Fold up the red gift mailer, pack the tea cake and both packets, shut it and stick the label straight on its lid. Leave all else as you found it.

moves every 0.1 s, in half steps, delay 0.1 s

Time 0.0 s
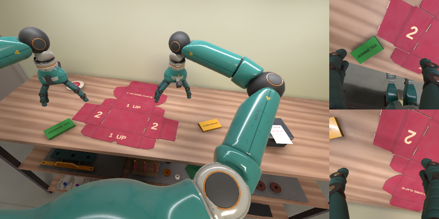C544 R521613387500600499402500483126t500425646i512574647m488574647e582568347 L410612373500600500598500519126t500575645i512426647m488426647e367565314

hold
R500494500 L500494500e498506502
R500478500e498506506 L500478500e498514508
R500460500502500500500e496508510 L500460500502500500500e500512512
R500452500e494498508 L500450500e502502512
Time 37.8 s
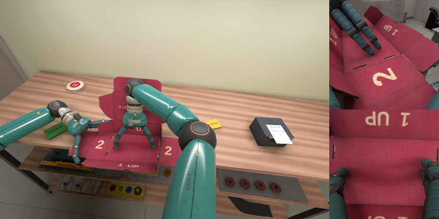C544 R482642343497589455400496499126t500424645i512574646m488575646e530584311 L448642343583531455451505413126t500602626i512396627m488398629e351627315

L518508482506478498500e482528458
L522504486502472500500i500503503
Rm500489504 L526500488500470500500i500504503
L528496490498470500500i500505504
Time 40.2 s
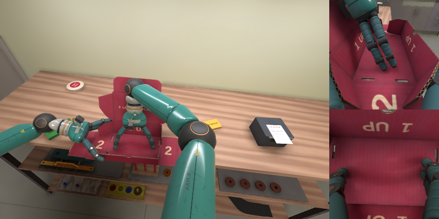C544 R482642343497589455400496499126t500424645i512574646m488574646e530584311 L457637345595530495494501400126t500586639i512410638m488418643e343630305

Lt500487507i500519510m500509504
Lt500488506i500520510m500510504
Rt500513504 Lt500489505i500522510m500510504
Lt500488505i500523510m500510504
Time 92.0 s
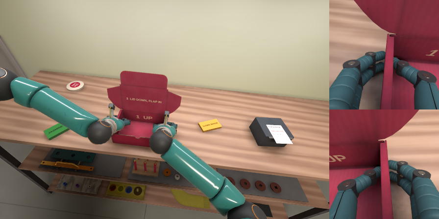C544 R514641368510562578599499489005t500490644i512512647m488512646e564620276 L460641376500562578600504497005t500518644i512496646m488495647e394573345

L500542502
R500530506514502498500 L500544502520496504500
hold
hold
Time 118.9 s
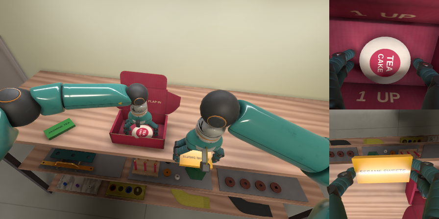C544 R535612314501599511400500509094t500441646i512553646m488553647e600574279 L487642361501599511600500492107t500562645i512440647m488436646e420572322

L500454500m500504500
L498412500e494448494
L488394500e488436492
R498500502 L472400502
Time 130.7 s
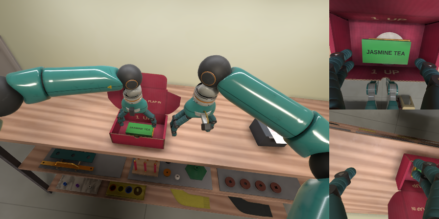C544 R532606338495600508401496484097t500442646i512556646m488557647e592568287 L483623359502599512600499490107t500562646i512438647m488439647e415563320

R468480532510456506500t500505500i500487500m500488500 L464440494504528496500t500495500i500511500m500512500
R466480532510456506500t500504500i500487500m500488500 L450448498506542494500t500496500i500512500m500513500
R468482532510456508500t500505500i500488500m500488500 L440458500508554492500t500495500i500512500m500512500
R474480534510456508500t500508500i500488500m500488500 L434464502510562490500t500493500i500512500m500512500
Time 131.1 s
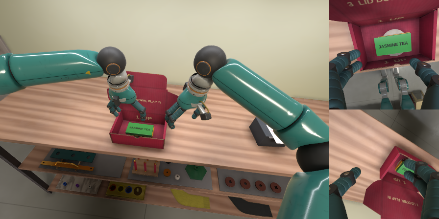C544 R525602345486598513412494452076t500449646i512541646m488543647e587568291 L475611357508599514594497466085t500555646i512452647m488454646e405556318

R478480538510456506500t500509500i500488500m500488500 L434464502510562490500t500491500i500512500m500512500
R488478542512456506500t500509500i500488500m500488500 L434464504510562492500t500491500i500512500m500512500
R498482544512456506500t500510500i500489500m500488500 L436466510510562492500t500491500i500512500m500512500
R508484544510456508500t500512500i500495500m500495500e486498512 L440466520510564492500t500491500i500512500m500512500
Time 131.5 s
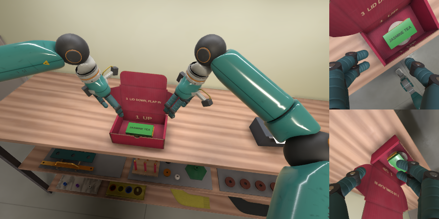C544 R521597354476596515433495426052t500459646i512528647m488529647e583569295 L461603358522596515569496428062t500545646i512466647m488467647e387556312

R512486546510456508500t500512500i500496500m500495500e486498510 L448466534510564492500t500489500i500510500m500505500e466508484
R518490548512456506500t500512500 L462472550510562492500t500488500i500505500m500505500e492508498
R518494548512456506500t500503499i500496499m500495499 L478472564510562490500t500488500i500504500e522506514
R516504548510458506500t500511496i500489497m500489497 L490490570508562492500t500494500i500501500m500501500
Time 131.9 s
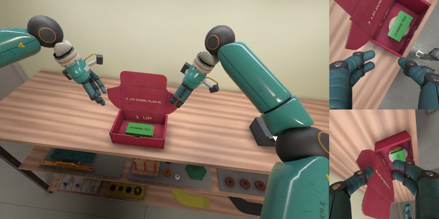C544 R524594364467593512461498408032t500473646i512523646m488523647e579569297 L451596366534593510529499404039t500532646i512476647m488476647e379558309

R514504550510460506500t500503500i500499500m500498500 L497496574510558494500t500493498i500508498m500508498
R512502550508470504500t500510498i500495499m500495499 L503502576508542494500t500496500i500501500m500501500
R512506544504482502500t500499502i500505502m500505502 L504508570506524496500t500493498i500504499m500504499
R506506528t500498501m500505501 L502506542504510500500t500486496i500508497m500508498
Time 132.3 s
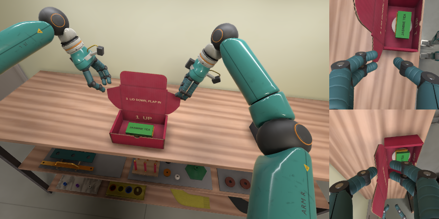C544 R526595374460591508485502401019t500481644i512517645m488517646e571569302 L450595381541591500493503400027t500525645i512480646m488480646e392562316

R502502510 L500502516t500499501i500498501m500498501
R500498500502500498500 Lt500503502
Ri500501500 Li500494502
R500504500 L502502500
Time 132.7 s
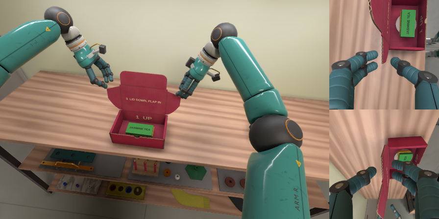C544 R527595376460591508487503401027t500477645i512521647m488522647e567569304 L450596385541591500491505401024t500521645i512480647m488480646e400562318

R492518504502498500500 L508516500502502500500
R484530508504494500500 L514532500
R480534508504492500500 L518538500502504500500
R482532506502494498500t500503500i500495500m500496500 L518534502t500496500i500505500m500505500
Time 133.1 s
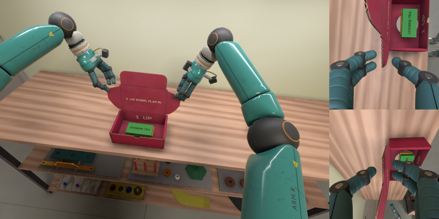C544 R525600378460591509490505401028t500477645i512522647m488522647e567571305 L453600385541591501489506401027t500523646i512478647m488478647e399564318

R488524504502496498500t500504500m500495500 L512524500t500495500
R494514504t500504500i500495500m500495500 L506514500t500495500i500506500m500505500
R496508502t500504500i500495500m500495500 L504508500t500495500i500506500m500506500
R496508500t500504500i500495500m500495500 L504506500t500495500i500506500m500505500
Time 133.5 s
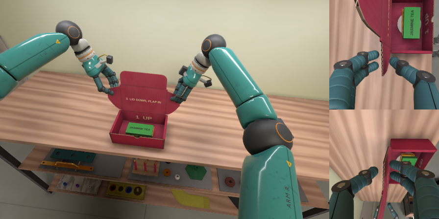C544 R522604378460591509493506400019t500481645i512517647m488518647e566573305 L455605385541591501488506401017t500518646i512484647m488483647e400566319

R496506500500502502500t500504500i500495500m500495500 L502506500t500495500i500506500m500506500
R498504498498506502500t500504500i500494500m500495500 L502504498498494500500t500495500i500506500m500506500
R498502496494516502500t500504501i500494500m500495500 L502502494494484498500t500495500i500506500m500506500
R498500492492526502500t500504501i500494500m500495500 L500500492490474498500t500495500i500506500m500506500
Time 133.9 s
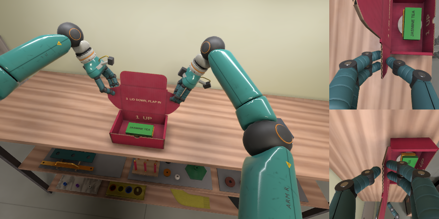C544 R522605378460591509489505401008t500486645i512511647m488512647e567574305 L456606385541591501492505400004t500512646i512490647m488490647e399567319

R498498490490534502500t500505500i500499500m500494500e520496490 L500500492488466500500t500495500i500501500m500505500
R498498488488536502500t500506500m500494500 L500500490488464500500t500497499i500503499m500503499
R496498488488536504500t500502499i500498499m500498499 L502498488488464500500t500492496i500507497m500508496
R494498490490538504500t500507497i500493498m500495497 L504500490488464500500t500487493i500511495m500512494
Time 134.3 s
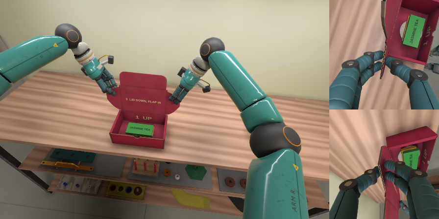C544 R521605376461591511465497406002t500490647i512508647m488508648e570574304 L455606383541591504516497401000t500509646i512493647m488491648e396567318

R492498490488538504500t500512494i500489496m500490495 L504498490488462498500t500486492i500511494m500514493
R492498490488536504500t500516492i500489495m500487494 L504498490488462498500t500485493i500511495m500515493
R490498490488536504500i500492496 L506498490488464498500
R488498490488538504500i500492496m500486494 L508498490488464498500t500486493i500510496
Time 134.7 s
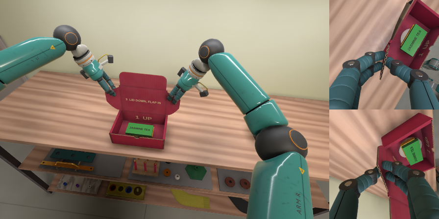C544 R520605374463592514441488420000t500490646i512503645m488508647e573575302 L456606381540592507543488410000t500508645i512495646m488492647e392566317

R486496490488538504500 L510496490486462498500
R486496492490536504500m500487494 L510496490486462498500e496486498
R486496494490536504500 L512498492488462498500
R486498494488538504500 L512498492488464498500
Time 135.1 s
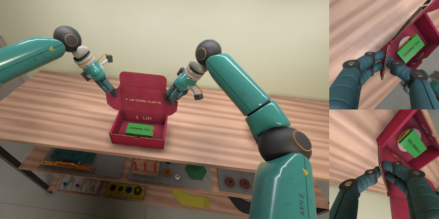C544 R518605372465592517422481441000t500490645i512504645m488507647e574574301 L457605379538592509566480427000t500508645i512494647m488492647e390564316

R484500494488538506500 L512500492488464500500
R482496494490536506500 L512498492488462500500
R484498494490536504500e496490504 L512498492488462498500
R484498496488536504500e496490500 L512498492488464498500
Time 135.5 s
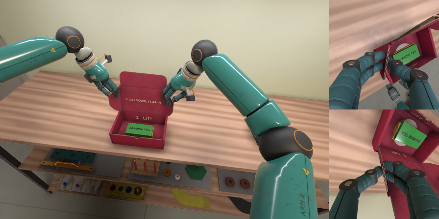C544 R516605371467593518409474467000t500491645i512505646m488507647e574574301 L459605378535593512583475450000t500508645i512494647m488492647e390562315

R484498496488538504500 L514498492486464498500
R484498496488538504500i500489495 L516500494486464498500
R484502498488536504500 L514502494486464498500
R482500498490534504500 L514500494488464498500
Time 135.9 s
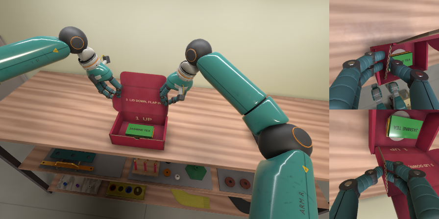C544 R514604370470594518404471496000t500491645i512505646m488506646e573572302 L461605377533594512593470477000t500509645i512495646m488492647e391560315

R482504492494532506500 L512502488492468498500
R484508482500526506500 L508506480498474496500
R490514470510514506500i500486493m500490495 L504512468508486492500t500484492i500509496
R492522458522504506500 L500520458518496488500e438500474
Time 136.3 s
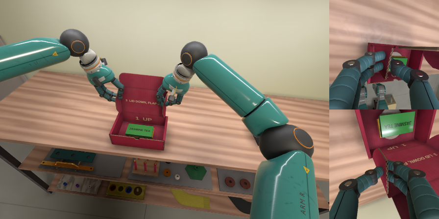C544 R511605367472593523407468517000t500491645i512506647m488506646e574572301 L462605374532593517595468499000t500509646i512495646m488492647e390559315

R492526458528498504500e564516456 L498524456526500488500i500508497
R494530462532496504500 L498526460530502488500
R494530470534496504500t500512495i500485492 L498528468532504488500
R494532472534496504500 L498532472532506488500
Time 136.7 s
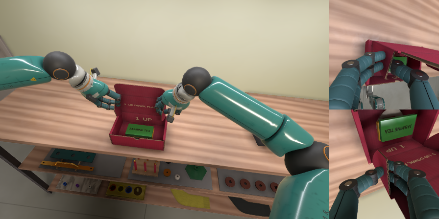C544 R510609359469585543408462509000t500492644i512507647m488506646e586575293 L461609366539585537592461492000t500509646i512495645m488492647e376559308

R494536476534494504500 L498534474532506488500
R496538478534494504500 L500536476532506488500
R496540482534494502500i500483491 L500538478530506490500i500508498
R496542484534494502500 L500540482532506490500e474534486
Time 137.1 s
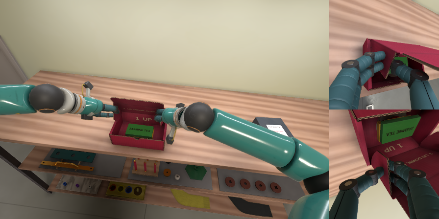C544 R510614354466570563409458496000t500492644i512507647m488507646e595581284 L461614360546570555588458479000t500510646i512494645m488492647e366563302

R496542486534492502500 L500540484532506488500
R496540488534492502500 L502536484532508488500
R496536490530494502500 L502532488528508490500
R496530494522494502500 L502526490522506492500
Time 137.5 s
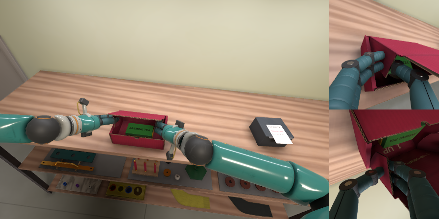C544 R510621351462551577410460482000t500492644i512507647m488507646e600590277 L460621357552552568585460466000t500510646i512493646m488492647e361572299

R498518498512496500500 L502516494514504496500
R498510500t500510496i500482490
hold
hold
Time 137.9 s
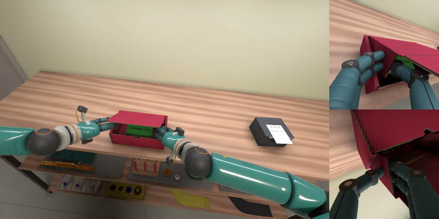C544 R510623350461544581411461478000t500492644i512507647m488507646e601596274 L460623356553544572584461462000t500510646i512493647m488492647e359579297

Rt500505498i500491495m500494498
Rt500501500i500500501m500499500
Rt500499500i500502500m500501500
Rt500497500i500502500m500503500
Rt500496500i500503499m500504499 L504502502
Rt500491501i500510499m500508500
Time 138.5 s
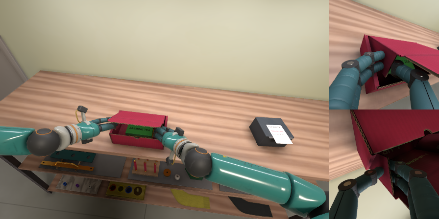C544 R509624350460545580411461478002t500490644i512510648m488509647e601596274 L460623356553544572584461462000t500510646i512493646m488492647e359579297

Rt500488501m500509500
Rt500488501
Rt500491500
Rt500494500 Lt500482490i500508497
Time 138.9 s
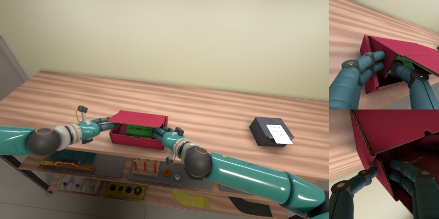C544 R509624350460545580411461477022t500478645i512518647m488517646e601596274 L461623356554544572584461462000t500510646i512493646m488492647e359579297

R500500500t500498500i500500499
Rt500505500
Rt500506500
Rt500505500
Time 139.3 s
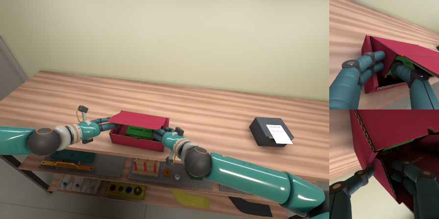C544 R509624350460545580411461477027t500474645i512519646m488519646e601596274 L461623356554544571583461461000t500510646i512494646m488492647e359579297

R498494492t500503499i500497499m500497499
R496486480t500504498i500496499m500496499
R504476468t500505498i500495499m500495499
R518470458i500497500
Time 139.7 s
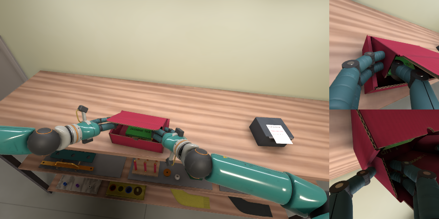C544 R509623348460545580411461477023t500477645i512517646m488517646e602595274 L461623356554544571583461461000t500509646i512494646m488493647e359579297

R540466460498500502500m500499500 Li500507499
R560462470492502504500t500499501i500504501m500505501
R560450484480506504500t500498502i500504501m500503500 Li500504499
R544436496468510508500i500501500e510400468 Li500501500m500513494e498498498
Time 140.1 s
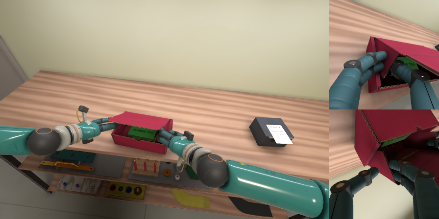C544 R516616340460546579411460478023t500481644i512519647m488523648e608585265 L462623355556544570582461460000t500512646i512497646m488493646e359579298

R528424504460514512500t500500501i500495499m500487497 Lt500480491i500508495m500509496
R504414508452516514500i500493498m500481495
R478408512444518518500t500488500i500509499m500489495 Lm500506497
R434430512438516520500t500478500i500520500m500514498 Lm500508496
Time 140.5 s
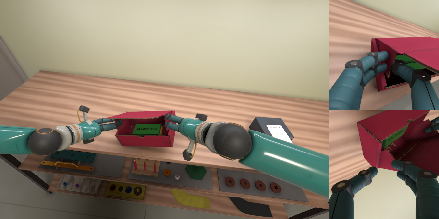C544 R521602340463565567413451499026t500480646i512520647m488525648e607569265 L462623356555544571583461460000t500514647i512499645m488499644e359579298

R404454515438516518500t500472500i500528500m500527500 Lt500485494i500507497m500507497
R392478521438516518500t500472500i500529500m500531501e397488619 Lt500494498i500503499m500503499
R392496529440516516500t500472499i500528499m500528500 L496502502t500501500i500499500m500499500e494510496
R404512535450514514500t500473499i500524500m500525500 Lt500502500i500498500m500498500e494514496
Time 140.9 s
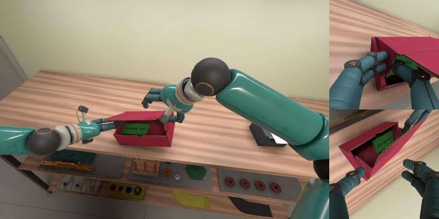C544 R503591342459584536422448534077t500452646i512546647m488545647e589566289 L461623356555544571583461461000t500514647i512498645m488498645e359579297

R418524537462510510500t500481499i500515500 Lt500503499i500496500m500497500
R448516528478506508500i500511499m500512499 Lt500504499i500495500m500496500e498510498
R476510514t500496499 L500498500t500508499i500486501m500488501
R494504506 L498496494t500506498i500487501m500487501e494512494
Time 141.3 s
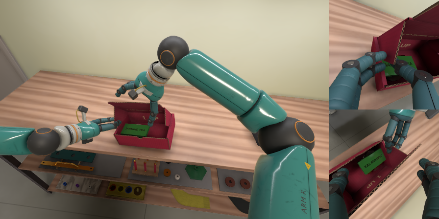C544 R485594349455588513429455554126t500425645i512571647m488571647e571568303 L461623356555545571583461461006t500519647i512495645m488495645e358581297

Rt500501500i500501500 L498490486t500502499m500489502
L490482474t500498499i500495501m500494501
L478472466t500497500
Rt500501501 L448472480494504498500
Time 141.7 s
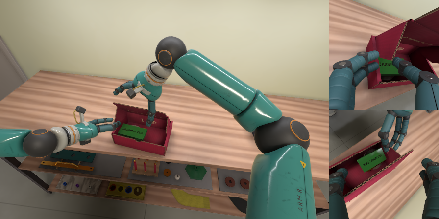C544 R485594349454588513429455554126t500424645i512574646m488574646e570568303 L460621353554545571583461461023t500523646i512483646m488482646e357582295

L424480503488508494500i500499500
L438488524486508494500
L472496532488508494500
L494498536488508494500
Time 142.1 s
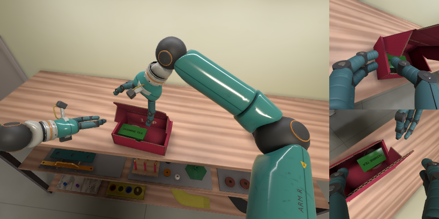C544 R484594349454588514429455554126t500425646i512574647m488574646e570568303 L448617352559548566580456460022t500520646i512481646m488481646e348572283

L496500536488506494500
L496498534488506494500
L494500534488506496500
Rt500499500 L496500534488506496500
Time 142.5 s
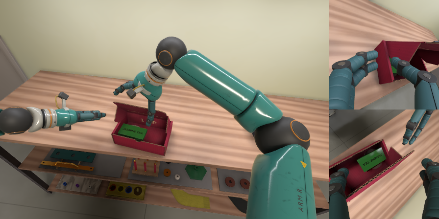C544 R485594349454588514429455554126t500425646i512574647m488574646e570568303 L446616359564550558576448460022t500520646i512481646m488481646e350568284

L498500536490506496500
L500500538490506494500
L504502538488506494500
L506502536488506494500
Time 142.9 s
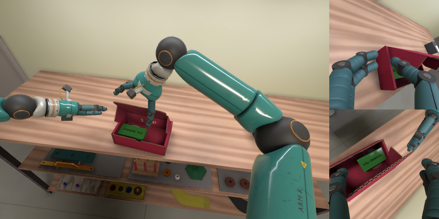C544 R485594349454588514429455554126t500424646i512574647m488574646e570568303 L446616367569551551572442461022t500520646i512481646m488481646e353566288

L506502536488508494500
L506502536490508494500
L506502536490506494500
L508502536488506494500
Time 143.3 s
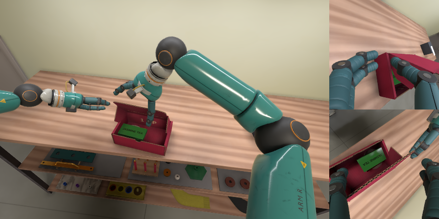C544 R485594349454588514429455554126t500424646i512574647m488574646e570568303 L447617375574552543567436463022t500520646i512481646m488481646e356573294

L520506546482510492500
L538510558476514490500
L550512564472516486500
L568514548470518484500
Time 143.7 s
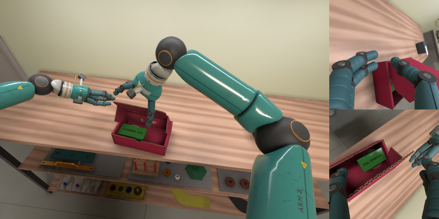C544 R485594349454588514429455554126t500424646i512574647m488574646e570568303 L451618384580552530560427467022t500520646i512481646m488481646e366581304

L586518525468518484500
L590520511468518486500
L570514502476512490500
L550512500484506492500
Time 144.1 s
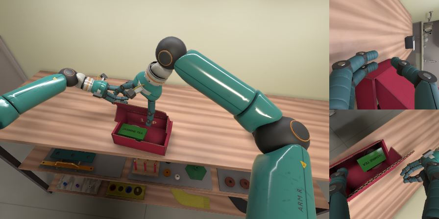C544 R485594349454588514429455554126t500424646i512574647m488574646e570568303 L469621391589546506546414478022t500520646i512481646m488481646e392589317

L538508500488506494500
L540510498490506496500
L542510500490506496500
L544512496488506494500
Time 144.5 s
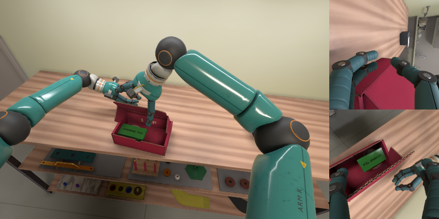C544 R485594349454588514429455554126t500424646i512574647m488574646e570568303 L479623390591541497540410485022t500520646i512481646m488481646e407592320

L566518482490506496500
L586526471494504498500
L564520478
L524510492
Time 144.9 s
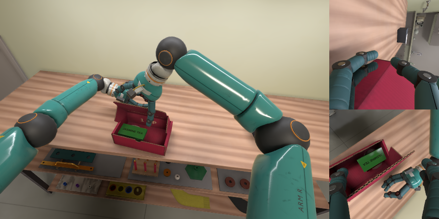C544 R485594349454588513429455554126t500424646i512574647m488574646e570568303 L493627387592538490537408489022t500520646i512481646m488481646e423594320

hold
hold
hold
hold
R492470494
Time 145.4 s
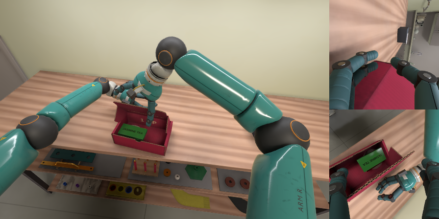C544 R485594349454588513429455554126t500424646i512574647m488574646e570568303 L496628386592538490537408490022t500520646i512481646m488481646e423595320

R486442492
R484430498
R490436512
R500450532e470468506
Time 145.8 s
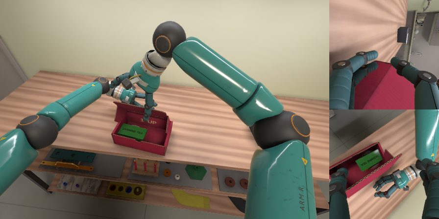C544 R482585349454588513429455554126t500424646i512574647m488574646e567563304 L496628386592538490537408490022t500520646i512481646m488481646e423595320

R508470548e472478506
R514504554e476496510
R514530550
R508528530
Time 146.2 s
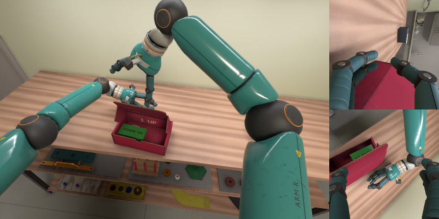C544 R483578357454588513429455554126t500424646i512574647m488574646e561559305 L496628386592538490537408490022t500520646i512481646m488481646e423595320

R502510510
hold
hold
R504506494498512500500 L508500490500504498500
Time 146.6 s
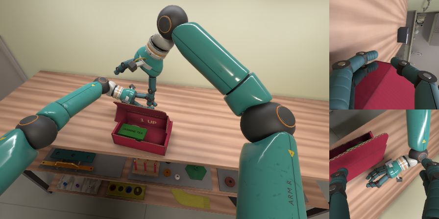C544 R484582361454588513429455554126t500424646i512574647m488574646e560561306 L496628386592538490537408490022t500520646i512481646m488481646e422595320

R506512488498522500500 L514500480498508498500
R502520476500518500500 L516500476498510500500
R496528464500510500500 L514500478500510500500
R490536460 L514500478500510500500
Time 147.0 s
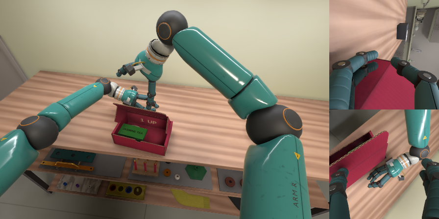C544 R485584359456588518435455562126t500425646i512574647m488574646e564562305 L498628382592537486536407489022t500520646i512481646m488481646e423595320

R488540458t500500499 L514500480500510500500
R490542460 L510500486
R492542464 L506500492500504500500
R494534474
